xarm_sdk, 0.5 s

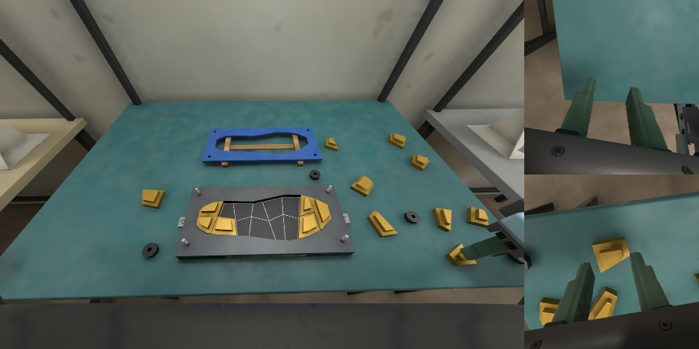R 298 -400 56, 0 -1 -100, -12 99 -1, 37. L 317 456 127, -1 0 -100, -17 -99 0, 32. Base. Head 0 52. Camera 210 0 388, 62 0 -78, 0 -100 0
right.set_servo_cartesian([298.0, -399.6, 55.5, -179.5, -0.3, -173.1])
right.set_gripper_position(289)
left.set_servo_cartesian([316.9, 456.0, 126.7, -179.9, 0.6, -9.8])
left.set_gripper_position(244)
base.move(0.0, 0.0, 0.0)
head.move(0.0, 51.6)

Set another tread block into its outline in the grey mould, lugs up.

right.set_servo_cartesian([298.9, -399.5, 37.3, -179.5, -0.8, -173.1])
left.set_servo_cartesian([317.0, 456.0, 126.6, -179.9, 0.6, -9.8])
base.move(0.1, -0.1, 0.0)
